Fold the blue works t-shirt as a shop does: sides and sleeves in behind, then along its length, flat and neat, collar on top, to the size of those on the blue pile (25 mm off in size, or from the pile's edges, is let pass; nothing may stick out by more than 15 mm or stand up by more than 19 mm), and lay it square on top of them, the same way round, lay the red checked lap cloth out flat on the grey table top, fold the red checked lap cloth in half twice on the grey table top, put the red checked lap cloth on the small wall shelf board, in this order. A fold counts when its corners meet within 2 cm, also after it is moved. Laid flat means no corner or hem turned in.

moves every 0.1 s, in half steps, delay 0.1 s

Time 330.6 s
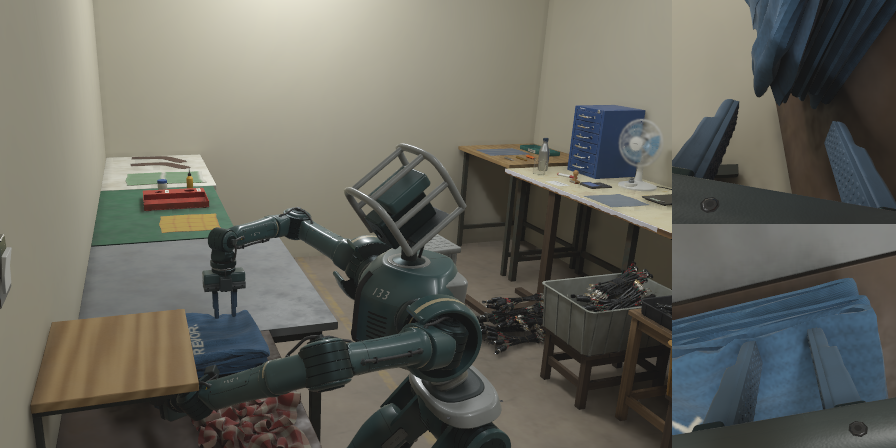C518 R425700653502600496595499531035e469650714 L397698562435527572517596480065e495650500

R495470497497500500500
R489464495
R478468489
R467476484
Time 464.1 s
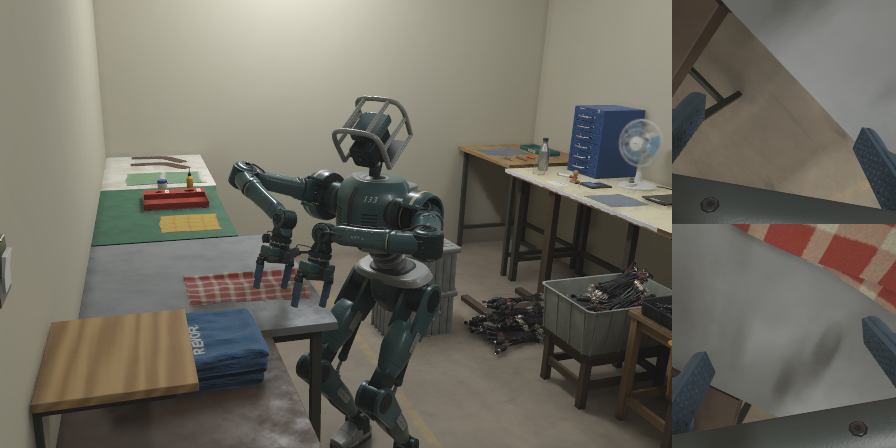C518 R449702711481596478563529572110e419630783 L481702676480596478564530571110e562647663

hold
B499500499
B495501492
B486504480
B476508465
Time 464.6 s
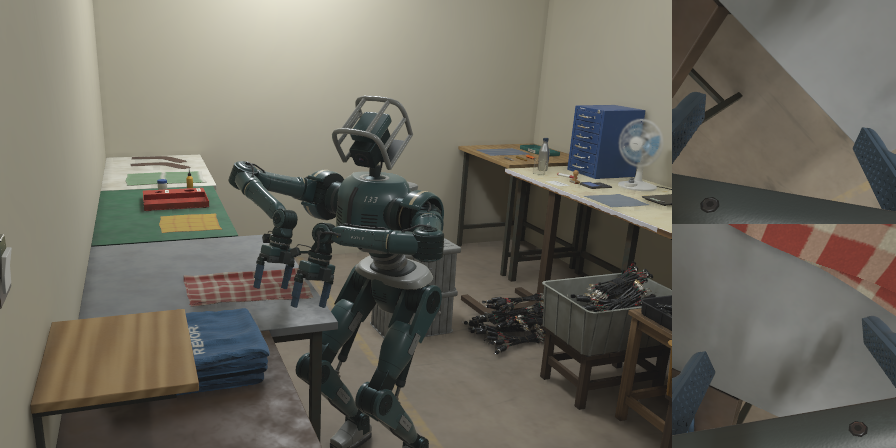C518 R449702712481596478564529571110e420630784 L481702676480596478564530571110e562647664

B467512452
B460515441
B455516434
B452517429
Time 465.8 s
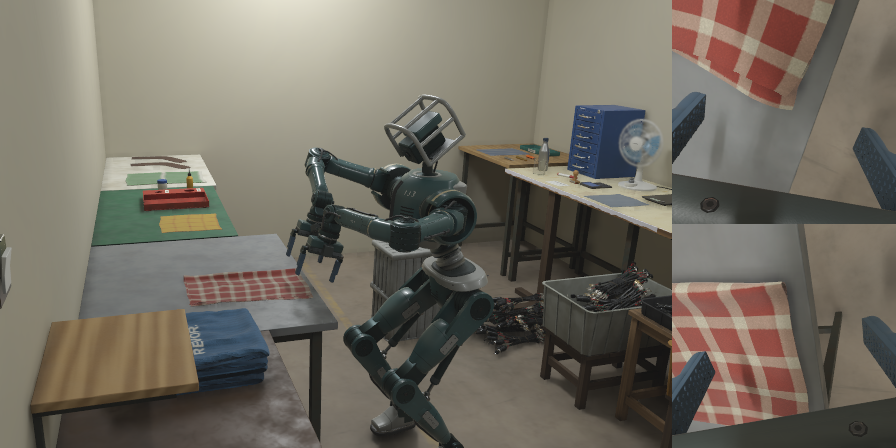C518 R473702779472596490590530531110e482630856 L484702733472595491590530531110e548647682

hold
hold
hold
hold
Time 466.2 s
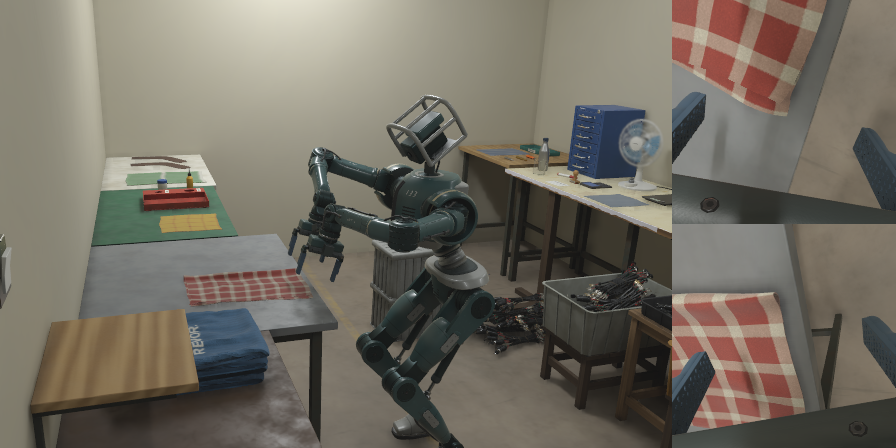C518 R473702780472596490591529530110e484630857 L483702734472596491591530529110e548647682

hold
R499508502 L500508500
R496516502 L499516502
R495526504 L498526503
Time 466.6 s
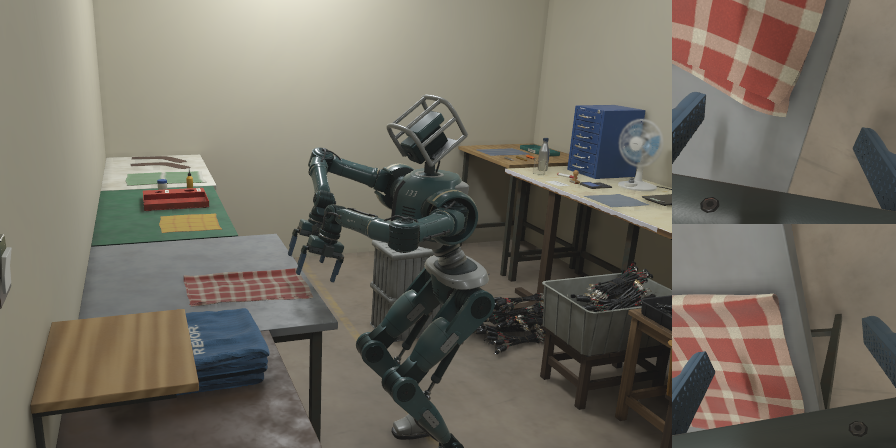C518 R473703781472596490591529530110e484630858 L484703734472595491591530529110e548648683

R492534504 L498534503
R494538505 L500538503
R493538503 L499538504
R495538504502502501500 L498538503
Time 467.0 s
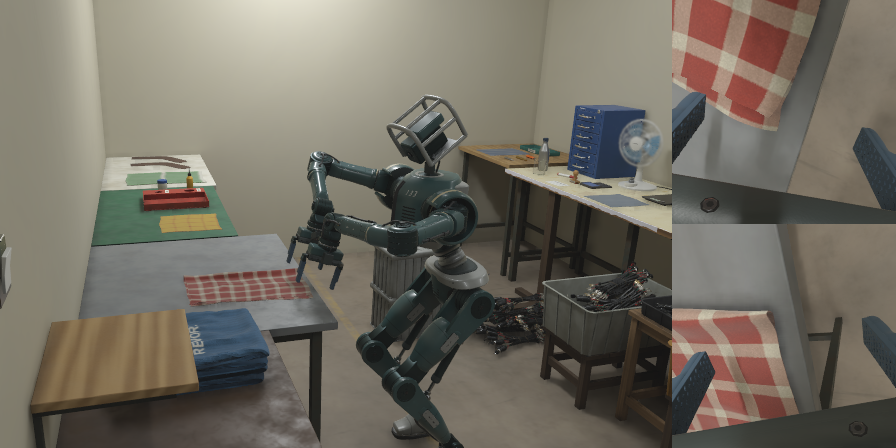C518 R472711782472596490591529530110e483634857 L483711735472596491591530529110e547651683

R497536500 L499536502
R500528500 L500530500
R500520500 L500520500
R500510500 L500510500
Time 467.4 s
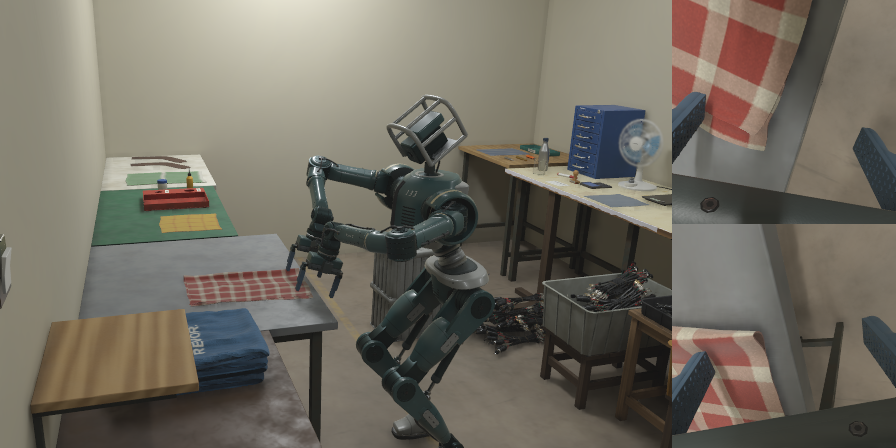C518 R471718782472596491591530529110e482638856 L483718735472595491591530529110e546655683

R500504500
hold
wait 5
L498500499
hold
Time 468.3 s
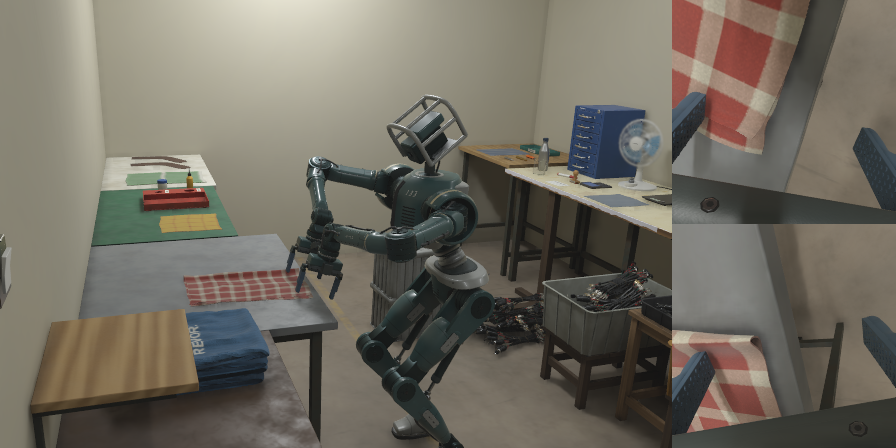C518 R471718782472596491591530529110e482639856 L483718735472596491591530529110e546656684

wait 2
L500502500
R500502500
R500506500 L502506501
R500508500498500499500 L502508501
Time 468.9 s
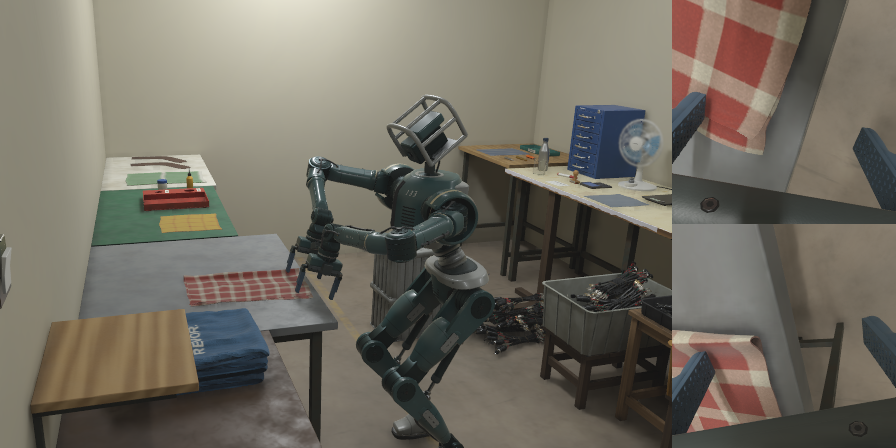C518 R471719782472595491591530529110e482639856 L483719735472596491591530529110e546656684

R500506500 L500508500
R499506502 L500506500
R500506500 L500506500
R500506500
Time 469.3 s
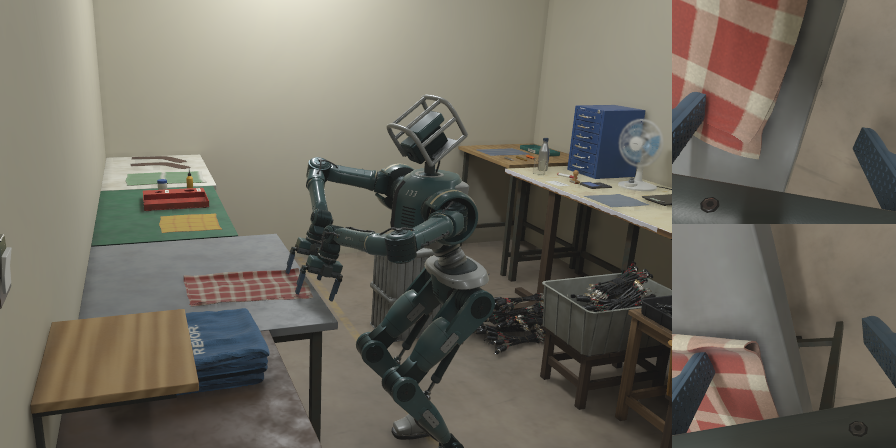C518 R471720782472596491591530529110e482640856 L483720735472595491591530529110e546657684

L500502500
hold
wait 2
R500498500 L500498500
R502494501 L500494500
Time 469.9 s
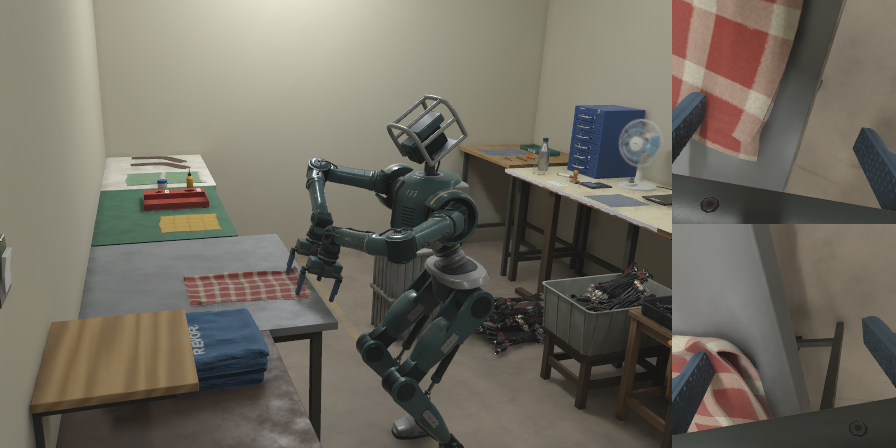C518 R471720782472595491591530529110e482640856 L483721735472595491591530529110e546657684

R502488501500498500500 L500490500
R500486500 L500490500
R500488500 L500492500
R500492500 L500494500
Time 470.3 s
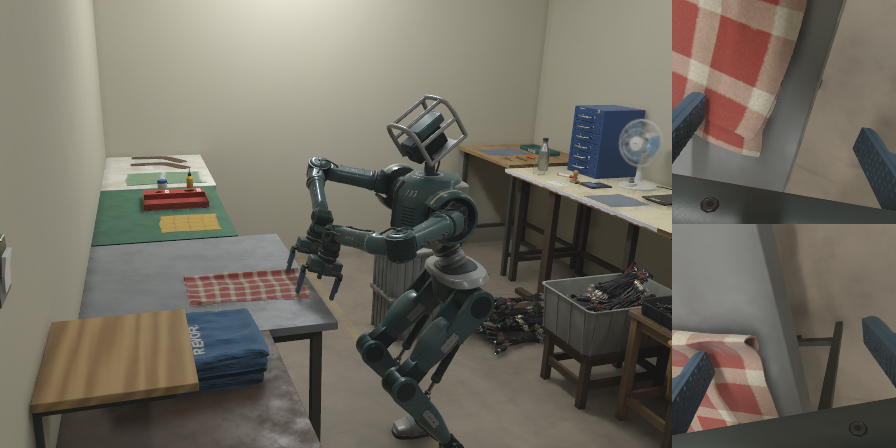C518 R471718782472595490591530530110e482639857 L483719735472596491591530529110e546656684

R499494502 L500496500
R499498502
hold
hold
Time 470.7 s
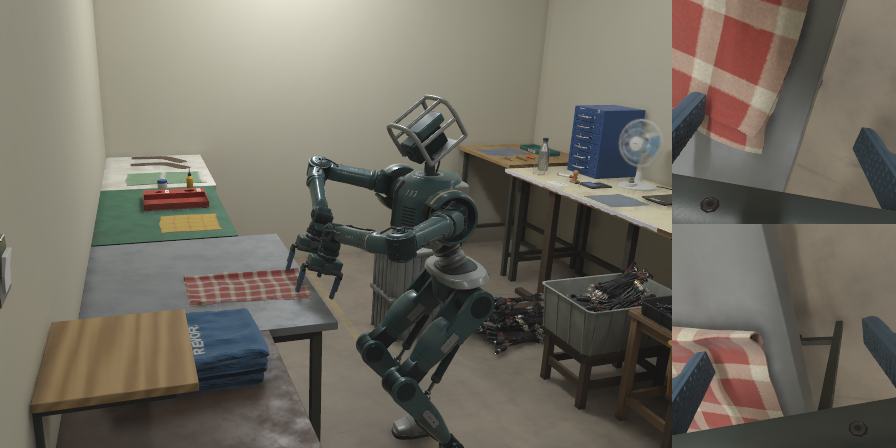C518 R471717782472595490591530530110e482638857 L483718735472595491591530529110e546656683

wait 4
R500504497 L500502500
R500508497 L500506500
R500512500 L500510500501500498500
R500514500501502498500 L499512502
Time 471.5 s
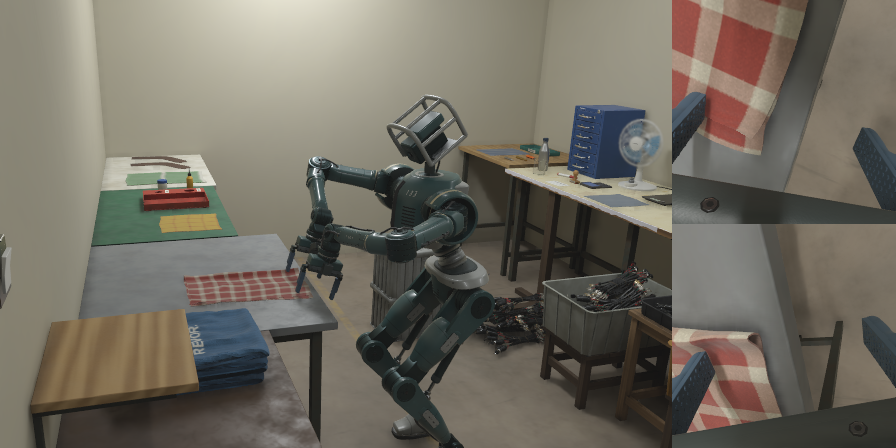C518 R471718782472595490591530530110e482639857 L483719735472596491591529530110e546656684

R500514497 L499510502
R500510497 L500506500
R500504500
L500502500
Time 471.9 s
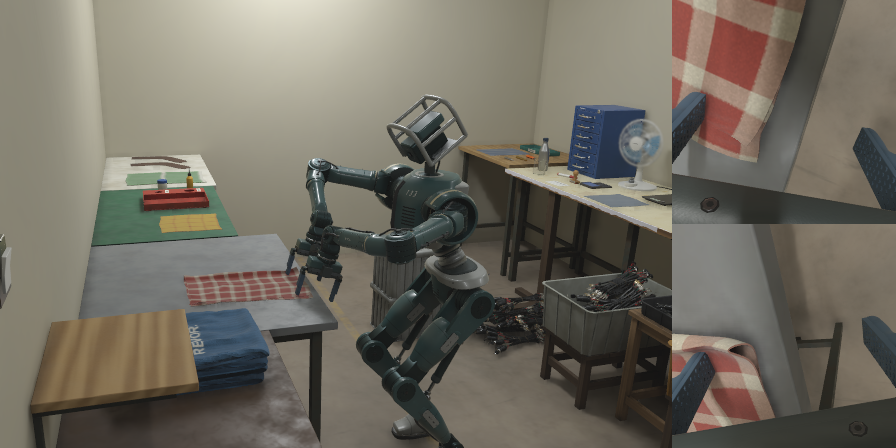C518 R471721781472596491591529529110e482640855 L483721735472596491591529530110e546657684

R499502502500500500500
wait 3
L500502500
hold
hold
R503502502 L503502502
R507502505e502492501 L507502505
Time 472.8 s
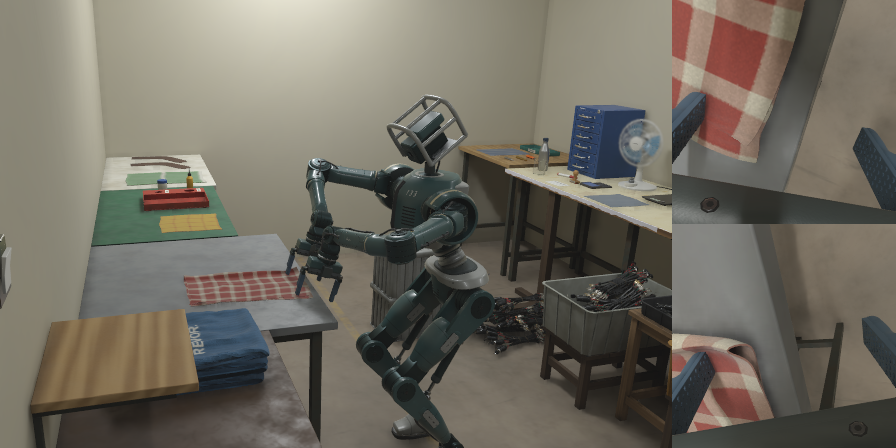C518 R471721782472596491591530529110e482640856 L483721735472596491591529530110e546657684

R509502509 L513502509e499494502
R512502511 L515502513
R512502514 L517504514
R512502514 L517502514
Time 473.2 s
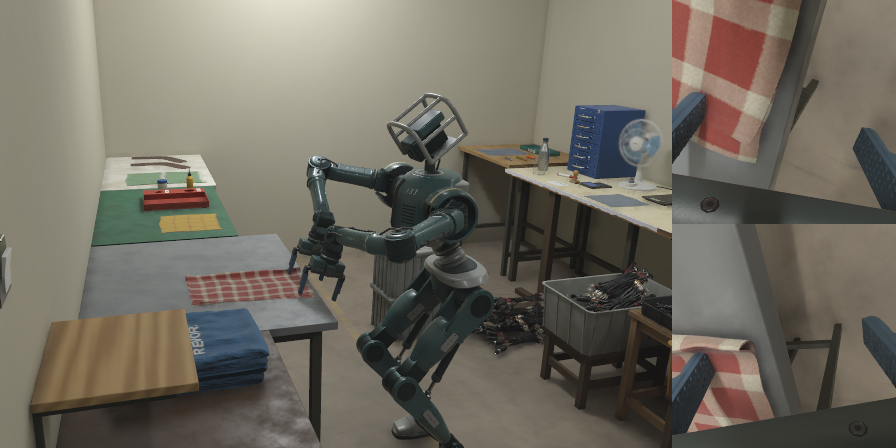C518 R473721784472595491591530529110e482638856 L486721737472596491591529530110e546656684

R512502514 L517502514
R512502514 L517502514
R512502514 L517502514
R514502515 L517502514
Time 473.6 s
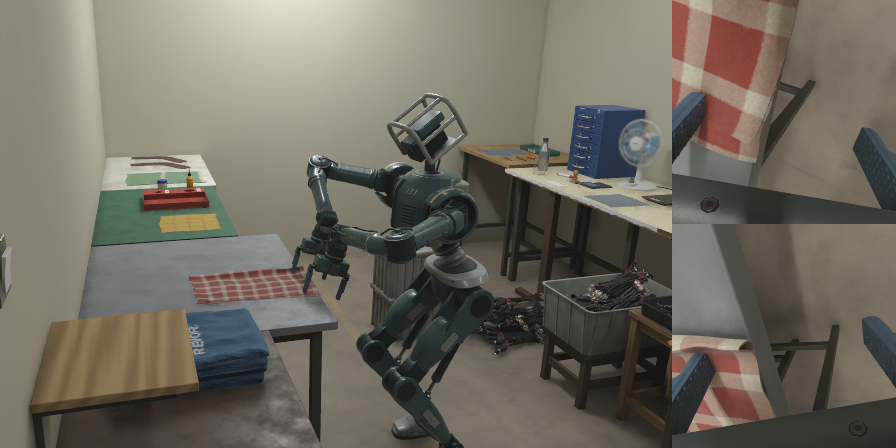C518 R476721787472595491591530529110e482638859 L489721740472596491591530530110e546657684

R512502514 L517504514
R512502514 L517504514498500499500
R512502514 L518504513
R514502512 L518502513
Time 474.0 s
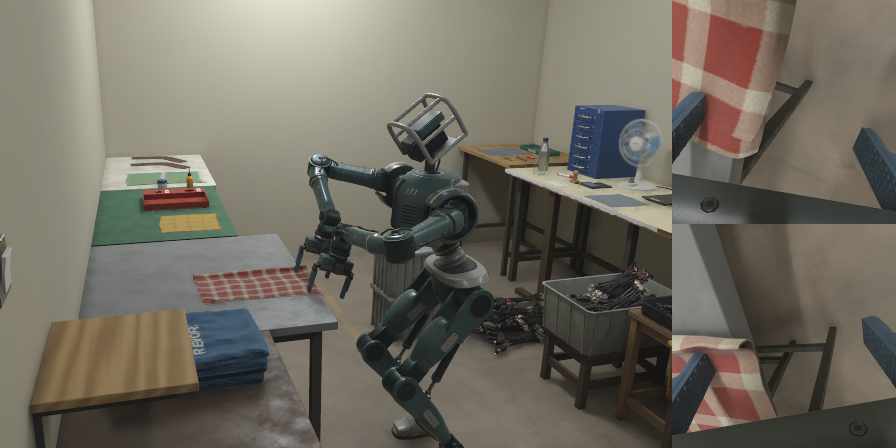C518 R479721789472595491591530529110e482638861 L492721743471595490591530529110e545657685

R510502510 L514502512
R507502507 L509502509
hold
hold
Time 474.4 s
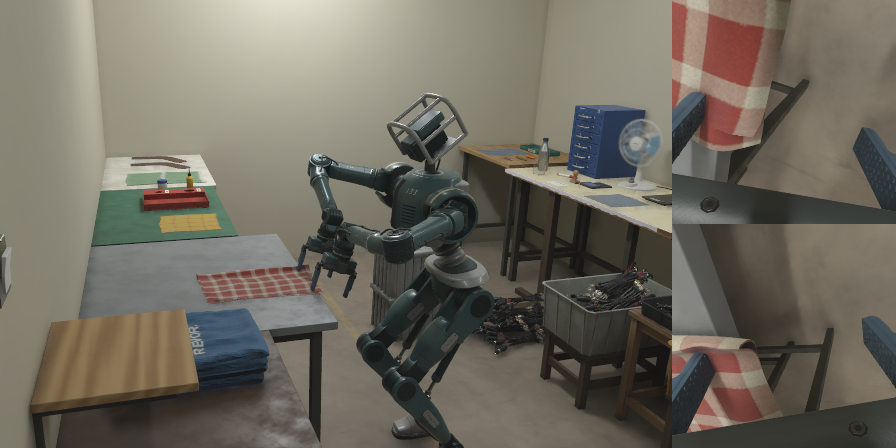C518 R481721791472595491591530529110e482637863 L495721745472595490591530529110e544657685

L502504501
hold
hold
hold
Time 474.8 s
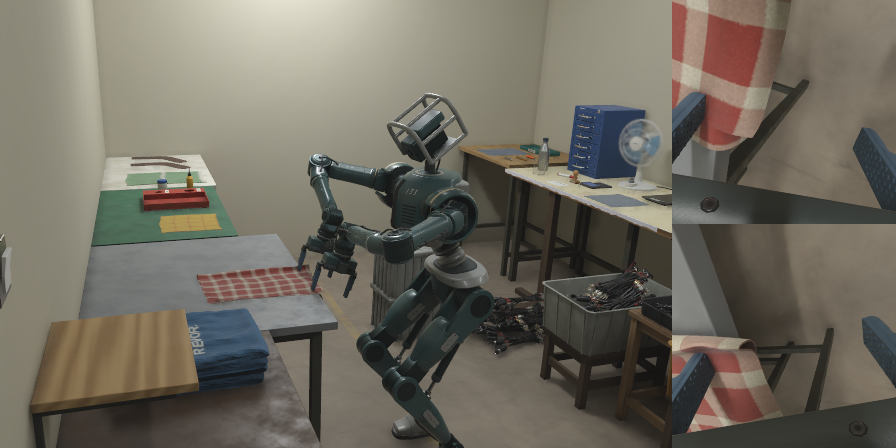C518 R481721791472595491591530529110e482637863 L495721746471595490591530529110e544658685

hold
hold
hold
hold
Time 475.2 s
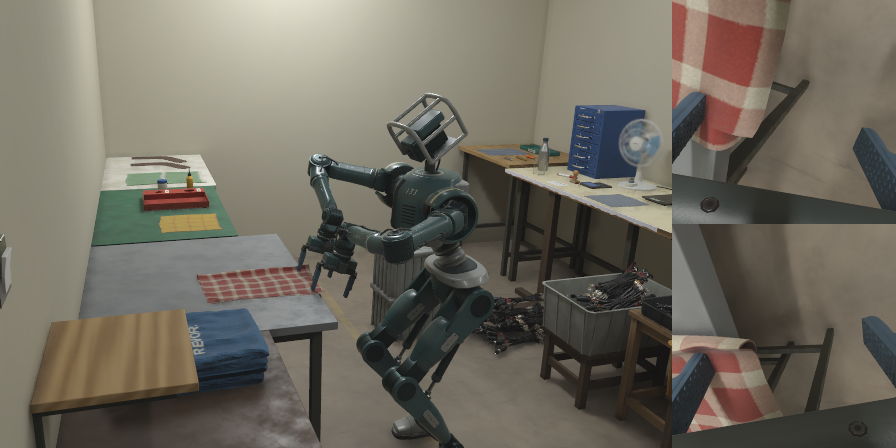C518 R481721791472595491591530529110e482637863 L495721746471595490591530529110e544658685

hold
hold
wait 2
R499492502499500502500 L501492498500500503500
R497484500497500508500 L500484497500500507500
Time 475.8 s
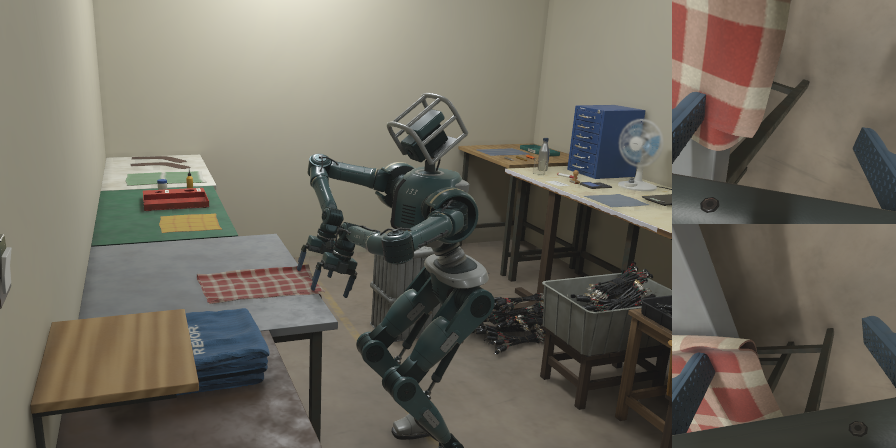C518 R481721791472595491591530529110e482637863 L495721746471595490591530529110e544658685

R492484497495500514500 L495486497498500513500
R489494495494500518496 L491496496496500519496
R488504496493500520500 L489504495494500523500
R488506496492500521493 L491506496493500524494
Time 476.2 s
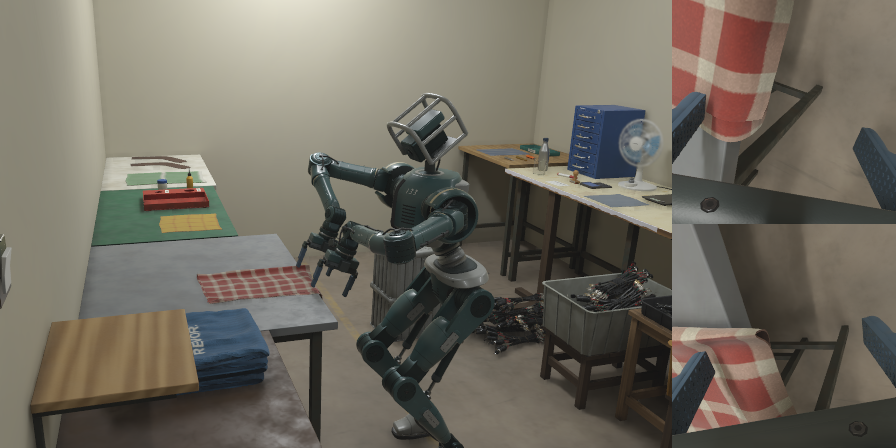C518 R479718791463592488588539528110e483636863 L494719745462592488587540529109e546657684

R488506496494500523500 L490508497493500524500
R488506496495500521500 L489508495494500523500
R489506495493500520500 L491508496494500523500
R489506495492500521494 L491506496494500523494
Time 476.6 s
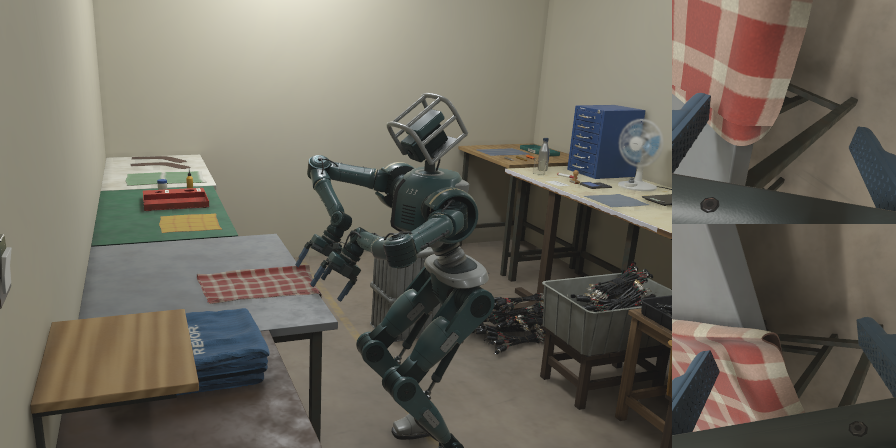C518 R476720790448584484580554526103e482639862 L492721744447583483579556526103e546661684

R488504496493500520500 L490504497494500523500
R490500497496500517495e498506489 L492502497491500523495
R491498499495500514500e500502486 L494500498493500524500
R492496497495500514495e499504492 L496498499494500523494
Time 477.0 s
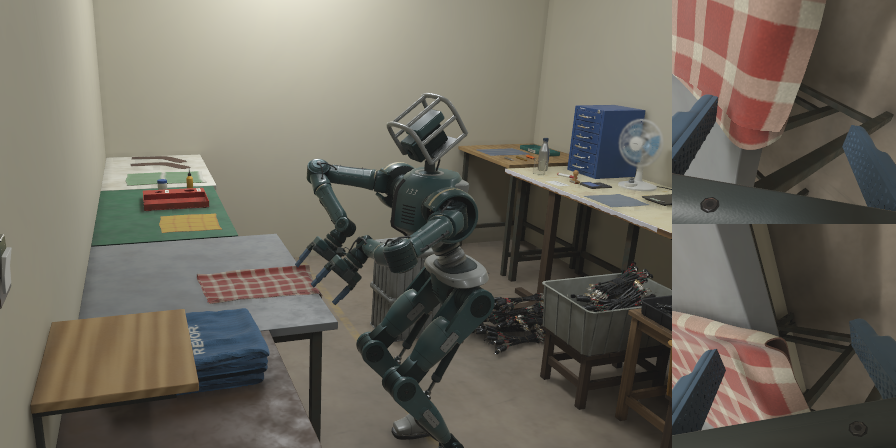C518 R474720789437575480571566523092e481642859 L490722743433571479568570522092e546664685

R492496497495500514500 L496496499494500523500
R492494497496500512495 L494496498494500523495e495510507
R492494497496500512500 L496498499494500523500
R492496497495500514495 L496496499493500524495
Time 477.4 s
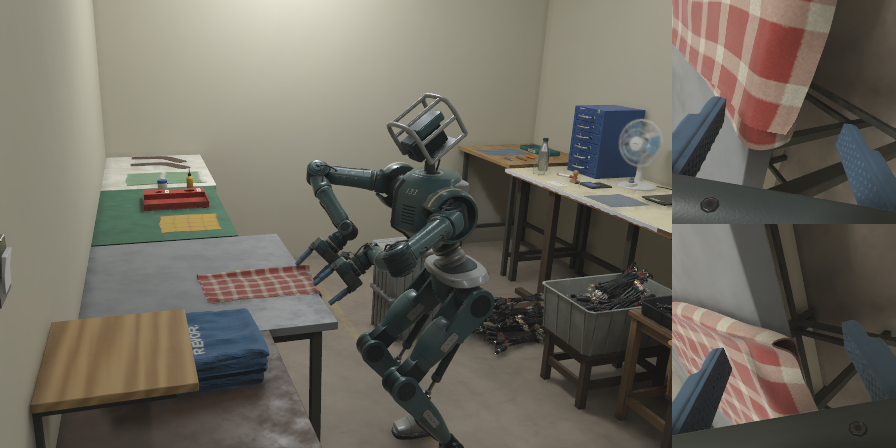C518 R472719789430567477564574521082e481643858 L489721742422558475555582518081e546668686

R492496497496500512500 L496496499493500524500
R492494497496500512491 L494494498492500521496
R490492497496500512500 L488492496492500521500
R487490498497500510494 L482492494494500523500
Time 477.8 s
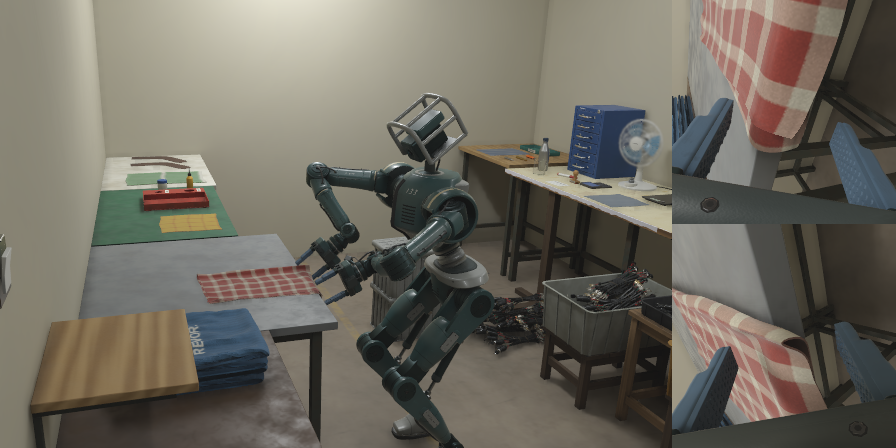C518 R471718788424560475557580518068e481645856 L488720742413542472539591513072e545672688

R488492496498500506500 L483492493494500518500
R491494496 L486492495496500512500
R494496498499500502500
L497500500499500502497
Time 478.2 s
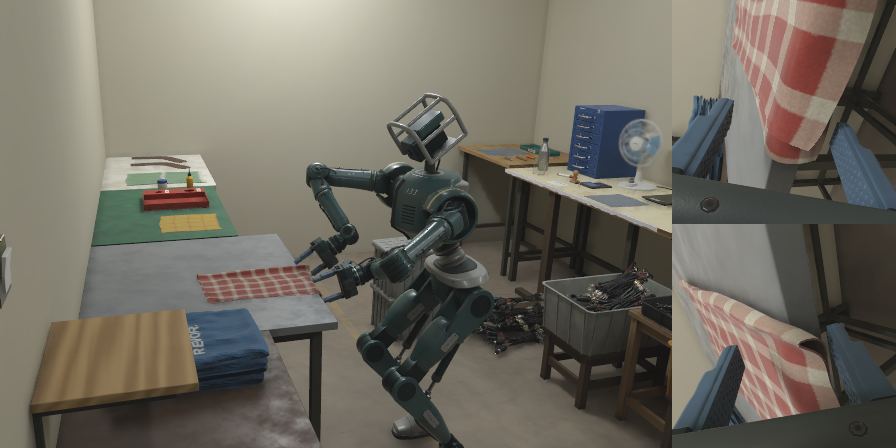C518 R468716787421555474553583517062e481645856 L484718741409528471527596509072e544673689

hold
L500500500
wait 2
R502498501500500500497 L497496498500498500500
R502498501500500503500 L493494495e496490499
